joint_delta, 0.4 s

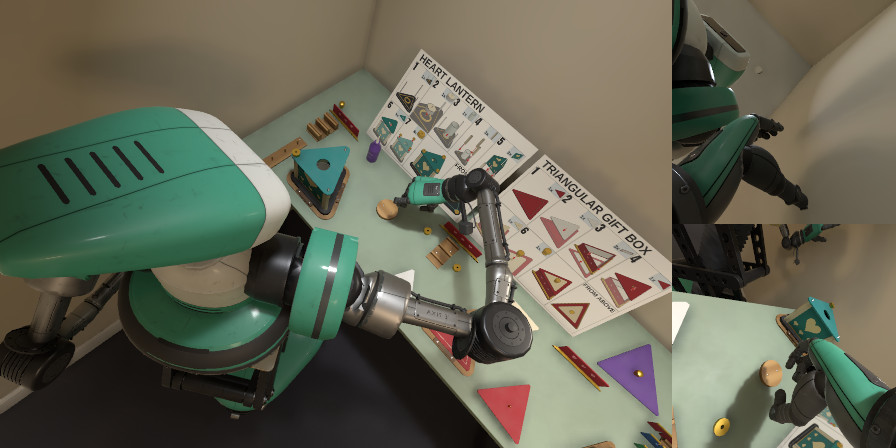R joints 112 99 -111 107 122 -76 -95, 368 -393 106, 15 -1 -99, -6 100 -2, 20, tips 17 22 107, 17 72 108, 7 43 74, -10 40 66, -22 39 60. L joints -54 14 1 133 20 86 -73, 222 304 240, 53 65 54, 3 62 -78, 96, tips 15 12 123, 21 -106 124, 4 -106 125, -13 -107 122, -28 -104 102. Torso joints 236. Base. Camera -99 -195 945, 40 0 -92, 22 -97 10

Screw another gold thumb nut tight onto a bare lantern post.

R428406460277553415338499i500500500m500500500r500500499l500500500 Lt500500500 B500500500
